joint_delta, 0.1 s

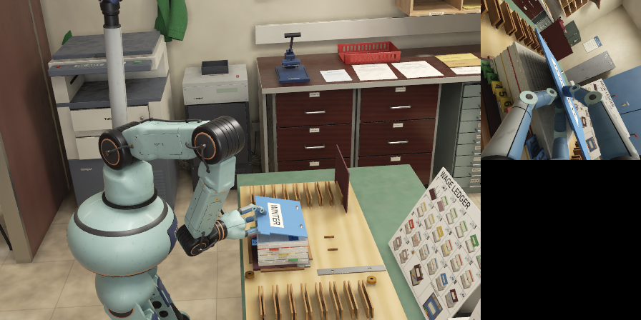R joints 41 66 137 -75 -93 36, 380 -30 137, 82 56 -10, 53 -69 50, 0, tips 0 -6 146, 7 5 147, -6 2 146. Torso joints 321. Base. Camera 309 -1528 1058, 1 90 -44, 100 -4 -5

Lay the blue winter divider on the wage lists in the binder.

Rt500506497i492495495m507496495 B500500500
